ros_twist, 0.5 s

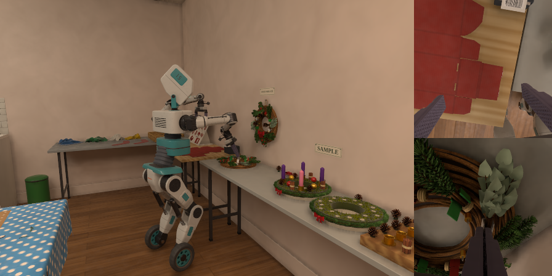R 575 -197 59, 29 -33 -90, 93 32 19, 2. L 484 194 316, 0 0 -100, 0 -100 0, 128. Base. Camera -1055 -1729 535, 63 76 -14, 77 -64 -2

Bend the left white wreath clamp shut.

right_twist: {linear: {x: -0.009, y: 0.028, z: 0.000}, angular: {x: -0.02, y: 0.05, z: 0.10}}
right_gripper: {position: 0.000}
left_twist: {linear: {x: 0.000, y: 0.000, z: 0.000}, angular: {x: 0.00, y: 0.00, z: 0.00}}
left_gripper: {position: 0.128}
cmd_vel: {linear: {x: 0.000, y: 0.000}, angular: {z: 0.000}}
